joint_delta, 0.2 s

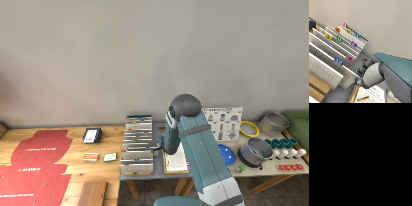R joints -26 57 120 -36 18, 484 230 154, -4 19 -98, 98 19 0, 9, tips 15 31 125, 21 53 126, 4 57 125. Torso joints 873. Base. Camera 21 185 1028, 71 11 -70, 15 -99 0

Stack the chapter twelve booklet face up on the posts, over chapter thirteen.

R500500500500500508t500500499i500512500m500502500 B500500500
